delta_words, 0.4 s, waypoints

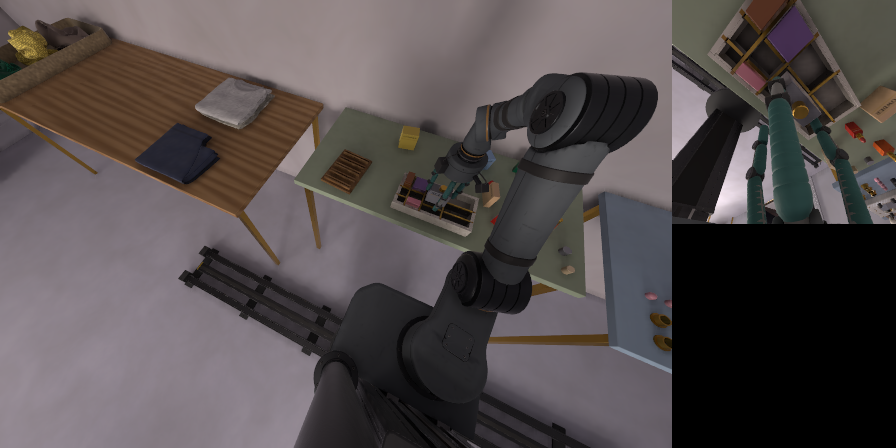R 356 640 438, 1 100 0, 43 -1 90, 83. Base. Camera 753, 0 89 46, 100 0 0

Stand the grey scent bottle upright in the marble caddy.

R down 22 away 1 tipaway 0 close 6
